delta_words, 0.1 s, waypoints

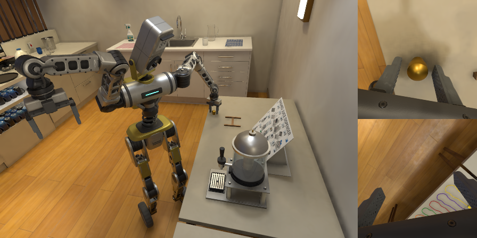R -430 379 572, 0 100 0, 81 0 59, 110. L 213 916 1461, 0 100 0, 81 0 -58, 49. Base. Camera 941, -4 55 83, 100 8 0

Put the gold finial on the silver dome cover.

R left 1 cw 1 L right 0 cw 1 close 31 B500500500
